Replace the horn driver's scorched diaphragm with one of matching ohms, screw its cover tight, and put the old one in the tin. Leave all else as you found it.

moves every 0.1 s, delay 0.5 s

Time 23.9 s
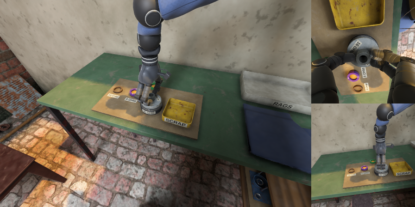C545 R495604365500600500434500425039t500468658i515530661m485530661e595477346

hold
hold
Rt500505500i500495499m500495499
Ri500494499m500494499
Rt500505500
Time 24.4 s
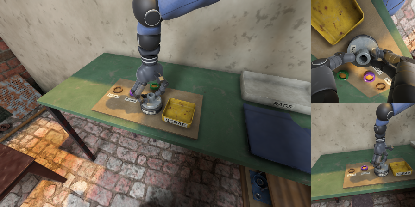C545 R495604365500600500412500453039t500468658i515530661m485530661e595478347

Rt500498500i500495500m500495500
Ri500495500m500495500
Ri500495500m500495500
Ri500501500m500495500
Rt500503499i500499499m500499499
Rt500507498i500496498m500497498
Rt500510497i500493497m500494497
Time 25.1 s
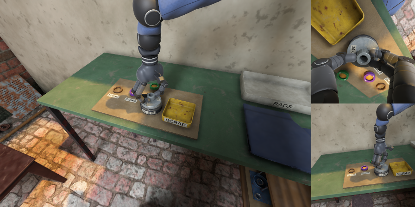C545 R495604365500600500412500453030t500471658i515523660m485523660e595478347

R499499499500497500500t500506498i500494498m500495498
R499499499500484500500t500506498i500493498m500494498
R499499499500470500500t500506498e500496498
R500499499500458500500
R500499499500452500500t500508497i500492497m500493497e497491495
R500499499500450500500t500509496i500491496m500492496
R499499499501450500500e496490494
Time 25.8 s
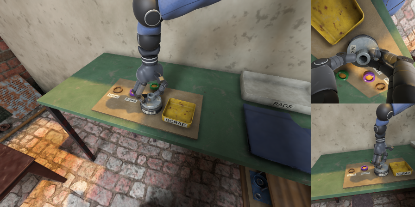C545 R495604365500600500414500449026t500473658i515522660m485521660e595478347

R499499499501450501500m500491496
R499499499500450501500e497491494
R500499500500450500500
R499499500501449500500
R499499500501449500500e495491494
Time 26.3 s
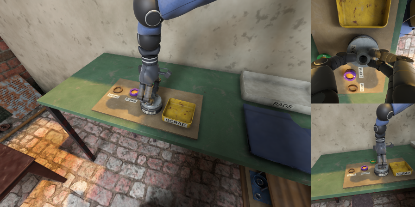C545 R495604365500600500476500403025t500474658i515522660m485521660e593473344

R499499500500450501500
R499499500500450501500e495490493
R499499500501450501500
R499499500501449501500
R499499500500449501500e494491494
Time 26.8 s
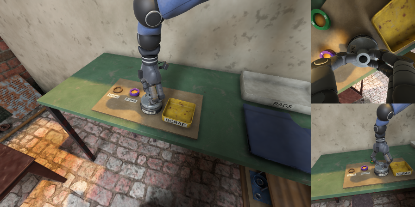C545 R495604365500600500563500422025t500474658i515522660m485521660e590467341

R499499500500450500500
R498499499501450500500
R498499499500450501500e494492493
R499499499500449501500
R499499499500449501500
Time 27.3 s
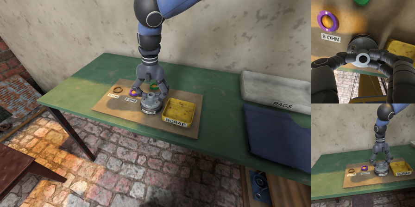C545 R496604365500600500600500502025t500474658i515522660m485521660e587462337

R499499499500450500500e492491494
R499499499500453500500
R498497499500466500500
R499495499500480501500
hold
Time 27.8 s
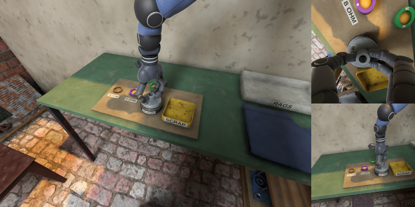C545 R495603365500600500559500581025t500474658i515522660m485521660e582456333

R499497499500498500500
Rt500507498m500493497
Rt500505498i500493496m500494497
R499497499
R496488499e498495495
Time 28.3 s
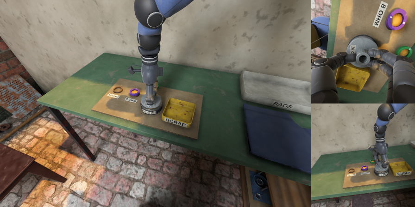C545 R496603365500600500502500600025t500474658i515522660m485521660e581453330

R490480498500502500500e495491491
R472481498500505500500t500506498e482494498
R454488498501508500500t500507498i500492496m500493497e469501507
R444496498501510500500t500508497i500491495m500492496e460507513
R444503498501510501500t500509497e459510514
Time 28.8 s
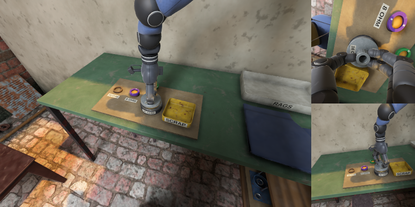C545 R495602365500600500501500600025t500473658i515521660m485521660e580452329

R453517498501509501500
R464531498501507501500
R480535498
R492530499
R499521498
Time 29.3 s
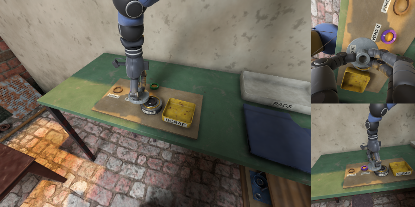C545 R476596365500600501514499599025t500474658i515521660m485521660e563452332

R500513498
R499506499
hold
hold
hold
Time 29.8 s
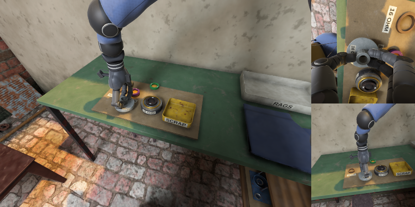C545 R463611364499600502522498598025t500474658i515521660m485521660e552462341

Rt500504498i500495498m500496498
R500500499t500500501i500499500m500499500
R500499499t500498500i500502500m500501500
R500497499t500497500i500503500m500503500
R500489499t500496500i500504500m500505500
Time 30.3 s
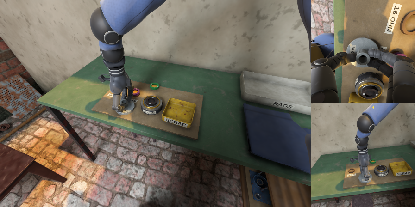C545 R463613364499600502521498598026t500473658i515522660m485521660e552463342

R502480499500501500500t500492502i500510500m500511500e507489491
R509471499500504500500t500491504i500513503m500513503e516485487
R518469499499508500500t500494503e525485487
R528477500499513500500
R535489500499516500500i500502501
R538497501499516499500
R538499500499516499500
R536499499499516499500
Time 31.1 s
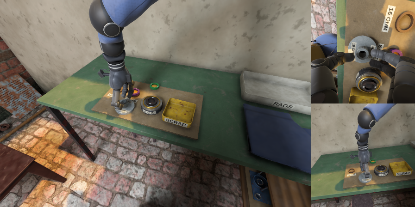C545 R466605364499600502525498597047t500463661i515533662m485533661e559456336

R534501499499516499500e529502497
R527503500499512499500
R517505499500508499500
R508504500
R501501499500501499500
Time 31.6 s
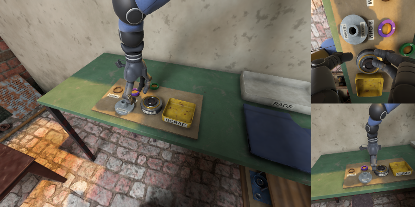C545 R485601364499600501551500586052t500462662i515537663m485536663e578456334

hold
hold
hold
hold
R499500500
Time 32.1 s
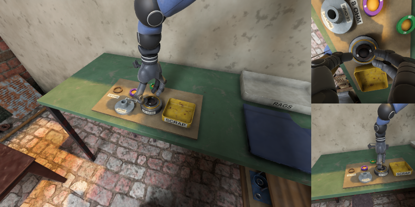C545 R495603365499600500564500577052t500462662i515537663m485536663e584458334

R500502500
R500503500
R500503500
R500503499
R500504499
R499504499
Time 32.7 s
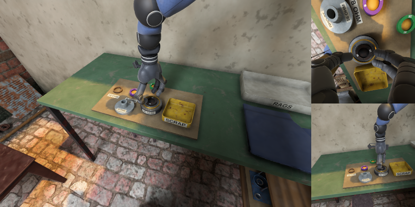C545 R495603365500600500564500577052t500462662i515537663m485536663e584458334

R499505500
R499504500
R500504499
R500504499
R499504499
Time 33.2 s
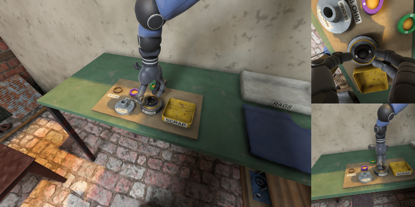C545 R496605365500600500564500577052t500462662i515537663m485536663e584459336

R499504499
R499499499
Rm500501501
hold
hold
